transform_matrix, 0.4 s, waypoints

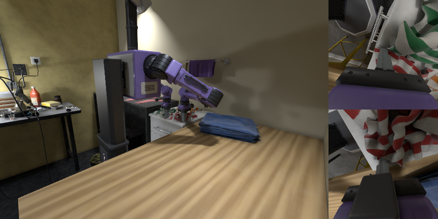R 404 -124 859, 0 0 -100, 100 -8 0, 0. L 371 37 858, 0 0 -100, 96 30 0, 0. Base. Camera -422 -827 1230, 64 72 -26, 75 -66 1
right matrix: 0.077 0.997 0.005 0.404 0.997 -0.077 0.003 -0.124 0.003 0.005 -1.000 0.859; gripper: 0.000
left matrix: -0.296 0.955 0.001 0.371 0.955 0.296 -0.002 0.037 -0.002 0.000 -1.000 0.858; gripper: 0.000
base: 0.000 0.000 0.000

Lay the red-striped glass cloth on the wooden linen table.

right matrix: 0.076 0.997 0.006 0.410 0.997 -0.076 -0.005 -0.124 -0.005 0.006 -1.000 0.860; gripper: 0.040
left matrix: -0.254 0.967 0.000 0.375 0.967 0.254 -0.001 0.035 -0.001 0.000 -1.000 0.858; gripper: 0.040
